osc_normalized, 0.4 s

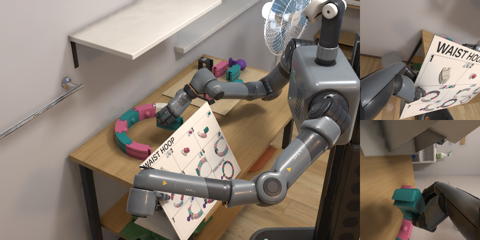R 591 -166 130, 66 -29 -69, 40 92 0, 32, tips 16 21 123, 26 69 125, 6 70 125, -14 63 121. L 581 301 148, -67 -55 -50, -74 44 51, 0, tips 17 -39 124, 24 -52 125, 6 -53 124, -13 -54 121. Camera 510 1409 1205, 1 -82 -57, -100 0 -2

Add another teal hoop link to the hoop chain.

[0.185, 0.305, -0.070, -0.007, 0.004, 0.425, 0.65, 0.000, 0.000, 0.000, 0.000, 0.000, 0.000, 0.000, 0.000, 0.000, 0.000, 0.000, 0.000, 0.000, 0.000, 0.000, 0.000, 0.000, 0.000, 1.00, 0.000, 0.000, 0.000, 0.000, 0.000, 0.000, 0.000, 0.000, 0.000, 0.000, 0.000, 0.000]
